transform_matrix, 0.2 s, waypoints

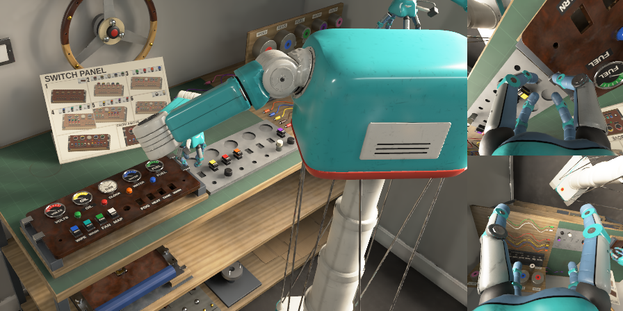R 387 -160 473, 0 0 -100, 0 100 0, 126, tips 0 -73 123, 72 0 123, 0 72 123, -72 0 123. L 251 467 108, 2 -3 -100, -58 81 -4, 34, tips 0 24 123, 24 0 123, 0 -24 123, -24 0 123. Base. Camera -996 509 1111, 78 -11 -62, -9 -99 6
right matrix: -1.000 0.000 -0.001 0.387 0.000 1.000 -0.001 -0.160 0.001 -0.001 -1.000 0.473; gripper: 0.126; thumb: 0.000 -0.073 0.123; index: 0.072 0.000 0.123; middle: 0.000 0.072 0.123; ring: -0.072 0.000 0.123
left matrix: -0.812 -0.584 0.024 0.251 -0.584 0.811 -0.031 0.467 -0.001 -0.039 -0.999 0.108; gripper: 0.034; thumb: 0.000 0.024 0.123; index: 0.024 0.000 0.123; middle: 0.000 -0.024 0.123; ring: -0.024 0.000 0.123
base: 0.000 0.000 0.000

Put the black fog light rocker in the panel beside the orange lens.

right matrix: -1.000 0.000 -0.001 0.387 0.000 1.000 0.000 -0.160 0.001 0.000 -1.000 0.472
left matrix: -0.816 -0.578 0.016 0.286 -0.578 0.816 -0.024 0.427 0.001 -0.029 -1.000 0.098; gripper: 0.035
base: 0.000 0.000 0.001
